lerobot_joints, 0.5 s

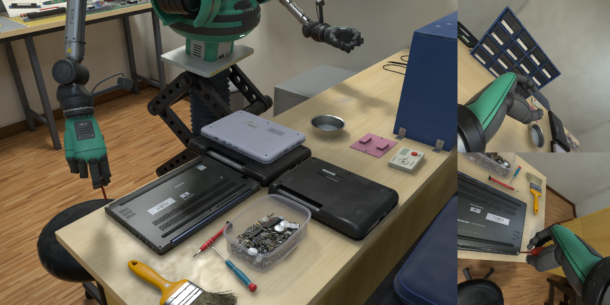R joints 13 137 -87 112 62 16 64, 134 -639 96, -18 6 -98, 82 -54 -18, 10, tips 16 32 124, 25 58 125, 6 56 125, -10 43 56, -22 42 51. L joints -66 59 31 138 41 22 95, 363 212 207, 37 -93 -2, -93 -36 -3, 42, tips 15 -18 124, 23 -75 126, 6 -75 125, -10 -40 66, -21 -39 60. Torso joints 228. Base. Camera 764 -1092 584, -47 72 -51, 84 54 -2
{"right_j1.pos": 12.8, "right_j2.pos": 137.2, "right_j3.pos": -87.3, "right_j4.pos": 112.2, "right_j5.pos": 62.2, "right_j6.pos": 15.9, "right_j7.pos": 64.1, "right_grip.pos": 10, "right_thumb_x.pos": 15.9, "right_thumb_y.pos": 32.5, "right_thumb_z.pos": 124.2, "right_index_x.pos": 24.9, "right_index_y.pos": 58.2, "right_index_z.pos": 125.4, "right_middle_x.pos": 5.9, "right_middle_y.pos": 56.1, "right_middle_z.pos": 124.7, "right_ring_x.pos": -9.8, "right_ring_y.pos": 43.5, "right_ring_z.pos": 55.8, "right_little_x.pos": -21.6, "right_little_y.pos": 42.3, "right_little_z.pos": 50.5, "left_j1.pos": -66.2, "left_j2.pos": 58.6, "left_j3.pos": 31.2, "left_j4.pos": 137.5, "left_j5.pos": 41.2, "left_j6.pos": 22.2, "left_j7.pos": 94.6, "left_grip.pos": 44, "left_thumb_x.pos": 14.5, "left_thumb_y.pos": -18.1, "left_thumb_z.pos": 124.5, "left_index_x.pos": 23.2, "left_index_y.pos": -74.8, "left_index_z.pos": 125.6, "left_middle_x.pos": 5.9, "left_middle_y.pos": -74.9, "left_middle_z.pos": 125.4, "left_ring_x.pos": -10.2, "left_ring_y.pos": -40.4, "left_ring_z.pos": 66.1, "left_little_x.pos": -21.4, "left_little_y.pos": -38.8, "left_little_z.pos": 59.6, "t1.pos": 228.3, "forward.pos": 0.0, "left.pos": 0.0, "turn_left.pos": 0.0}

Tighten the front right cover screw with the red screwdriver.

{"right_j1.pos": 7.8, "right_j2.pos": 129.3, "right_j3.pos": -85.4, "right_j4.pos": 94.4, "right_j5.pos": 29.1, "right_j6.pos": 50.1, "right_j7.pos": 39.1, "right_grip.pos": 1, "right_thumb_x.pos": 19.1, "right_thumb_y.pos": 48.8, "right_thumb_z.pos": 119.2, "right_index_x.pos": 21.8, "right_index_y.pos": 48.6, "right_index_z.pos": 121.3, "right_middle_x.pos": 6.1, "right_middle_y.pos": 52.6, "right_middle_z.pos": 123.0, "right_ring_x.pos": -9.9, "right_ring_y.pos": 43.6, "right_ring_z.pos": 55.7, "right_little_x.pos": -21.2, "right_little_y.pos": 42.4, "right_little_z.pos": 50.5, "left_j1.pos": -66.0, "left_j2.pos": 58.7, "left_j3.pos": 31.1, "left_j4.pos": 137.4, "left_j5.pos": 41.3, "left_j6.pos": 22.2, "left_j7.pos": 94.6, "left_grip.pos": 44, "left_thumb_x.pos": 14.6, "left_thumb_y.pos": -18.2, "left_thumb_z.pos": 124.5, "left_index_x.pos": 23.2, "left_index_y.pos": -74.9, "left_index_z.pos": 125.5, "left_middle_x.pos": 5.9, "left_middle_y.pos": -75.0, "left_middle_z.pos": 125.4, "left_ring_x.pos": -10.2, "left_ring_y.pos": -40.5, "left_ring_z.pos": 65.6, "left_little_x.pos": -21.1, "left_little_y.pos": -38.8, "left_little_z.pos": 59.6, "t1.pos": 228.5, "forward.pos": 0.1, "left.pos": 0.1, "turn_left.pos": 0.0}
